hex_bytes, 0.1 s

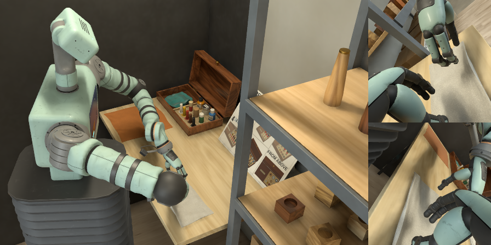R -35 1152 1105, 17 98 6, -9 -4 99, 34, tips 13 16 104, 18 63 105, 3 63 105. L -29 1148 1210, 5 100 -3, -79 5 61, 38, tips 13 -14 105, 18 -65 105, 3 -65 105. Base. Camera 1218, 0 59 81, 100 0 0

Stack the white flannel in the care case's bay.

80D8458327F87E97319458008008008008008008008008008147AA8377E38008B188C800800800800800800800800800800800800
